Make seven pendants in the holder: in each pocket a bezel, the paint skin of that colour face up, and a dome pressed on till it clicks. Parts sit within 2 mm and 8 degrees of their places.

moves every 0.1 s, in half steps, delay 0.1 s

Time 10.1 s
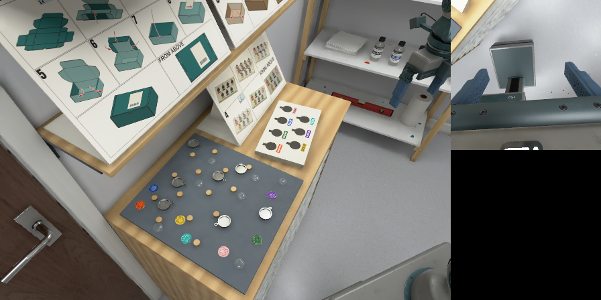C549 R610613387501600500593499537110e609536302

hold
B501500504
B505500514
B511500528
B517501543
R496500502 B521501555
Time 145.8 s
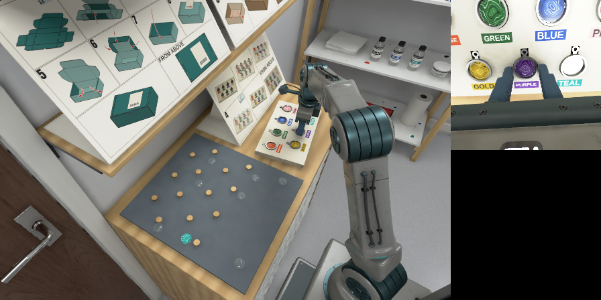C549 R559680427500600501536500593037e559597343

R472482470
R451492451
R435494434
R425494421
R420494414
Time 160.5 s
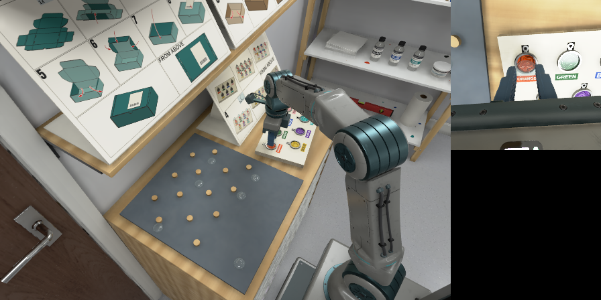C549 R531675411500600500537500593027e557593331

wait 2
R500512500
R500522500
R500524500
R500518500
R502516499
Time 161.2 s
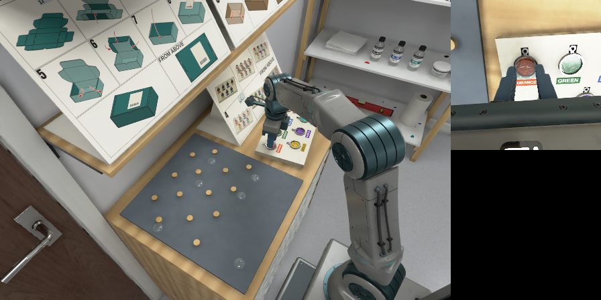C549 R531679411500600500537500593027e556594332

R500516500
R500518500
R500524500
hold
R500520500
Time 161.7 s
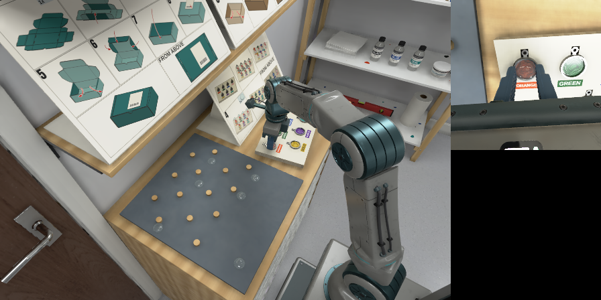C549 R531680411499600501538500593027e556594332

R500512500
R500502500
R500500500
hold
hold
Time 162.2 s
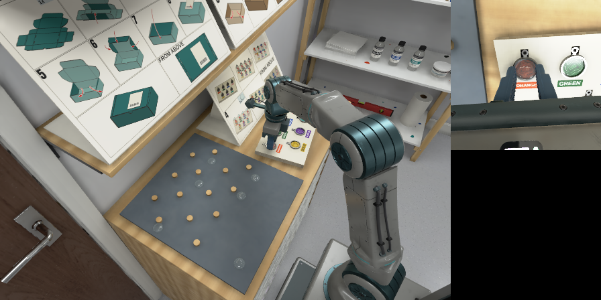C549 R531680411500600500537500593027e556594332

R500500500500500500510
hold
hold
hold
R500492500
R500478500
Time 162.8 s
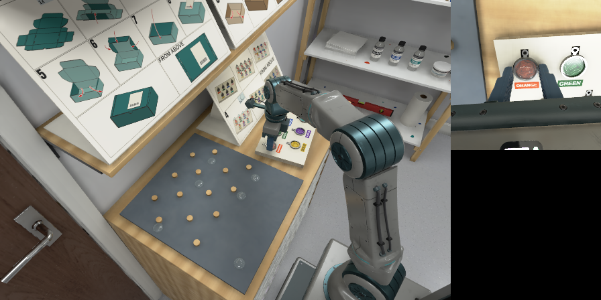C549 R531680411500600500537500593037e556594332

R495474489
R484482468
R471492441
R462498420
R459502409
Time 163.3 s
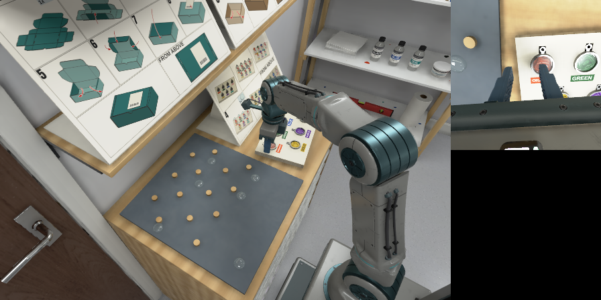C549 R527676403500600500538500593037e559592327

R456508406
R460512415
R465514428
R475512445498498501500
R482510462
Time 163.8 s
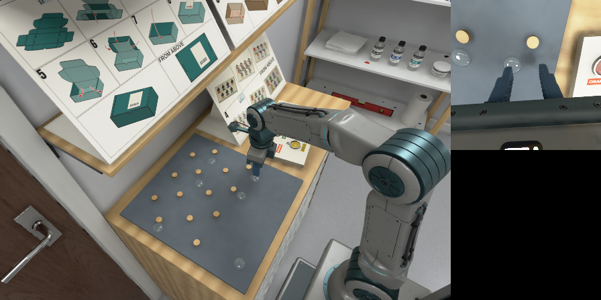C549 R516679381500600500537500593037e565588316

R491506478
R495504489
R498502494
hold
hold
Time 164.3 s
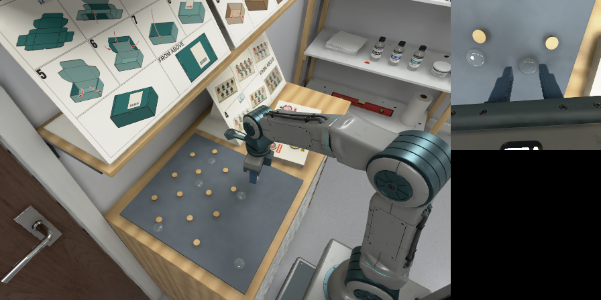C549 R515680377500600500537500593037e566588315

hold
R500504504
R501508508
R503512507
R502514504
R500514500
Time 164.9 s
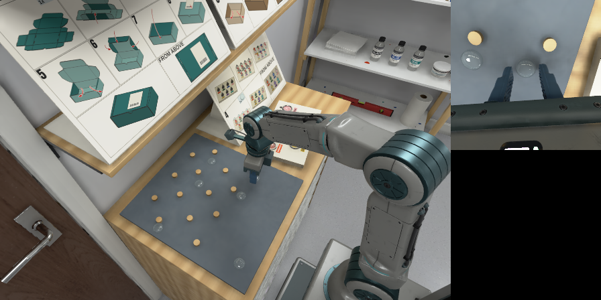C549 R515682378500600500537500593037e565588316

R500512500
hold
hold
R500502500
R500502500502502499486
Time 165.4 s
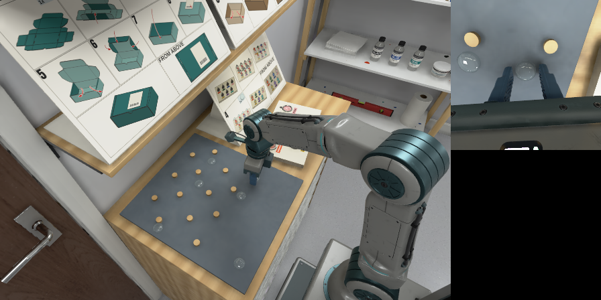C549 R515684379500600500537500593037e564588316

R500500500
R500498500500500500500
hold
hold
hold
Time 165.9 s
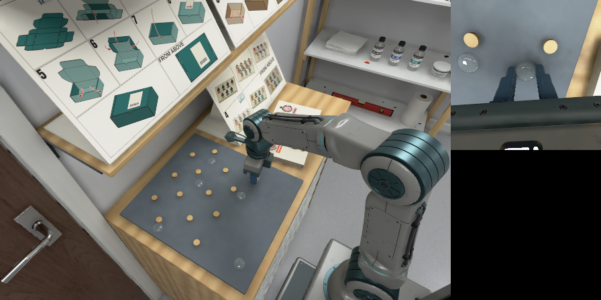C549 R515684379500600500537500593028e564588316

R500486500
R502472504
R511470521
R521478545500500500490
R532482571
R538478586
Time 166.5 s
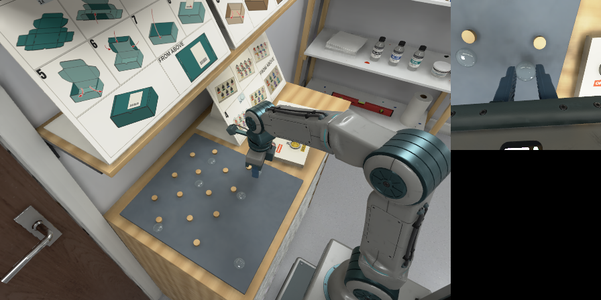C549 R517679383500600500537500593028e565588317

R545478596e468514537
R547482602
R545488602
R547494602
R543502591
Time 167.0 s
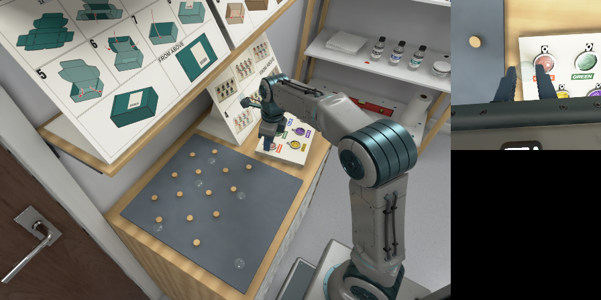C549 R528674407500600500537500593027e557592328

R537506578
R527508560
R520506542
R510504524
R506502515
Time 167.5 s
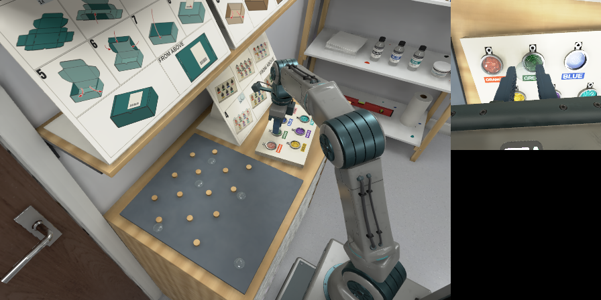C549 R537675425500600500537500593027e553598341

hold
R502500504
hold
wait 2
R500512500
R500524500501500502500
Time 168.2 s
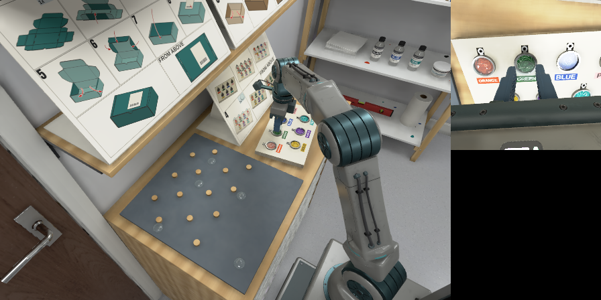C549 R538675427500600500537500593027e553599342

R499526498
R501518497
R500516500
R500516500
R500516500
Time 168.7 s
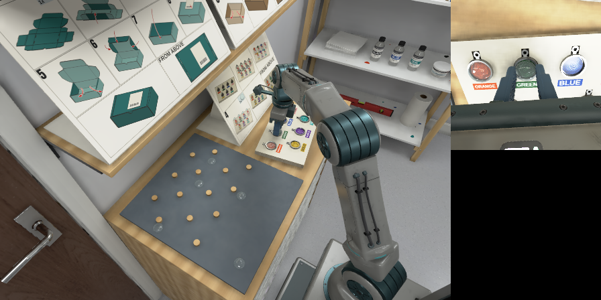C549 R538680427499600500537500593027e553600343

R500522500
R500522500
hold
R500510500
R500500500
R500498500
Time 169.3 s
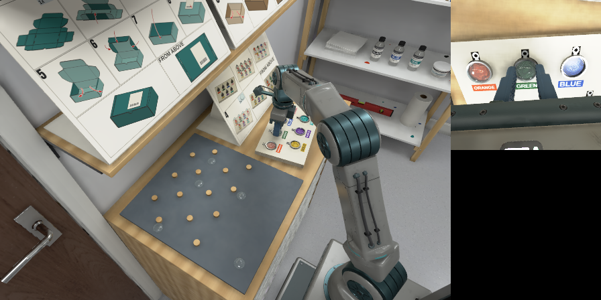C549 R538681427499600501537500593027e553600343

hold
hold
R500500500500500500510
hold
hold
hold
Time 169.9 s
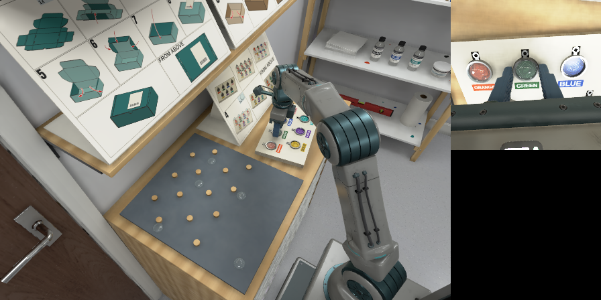C549 R538680427499600500537500593037e553600343

R500492500
R500478500
R493472490
R484478468
R469488442
R458490420
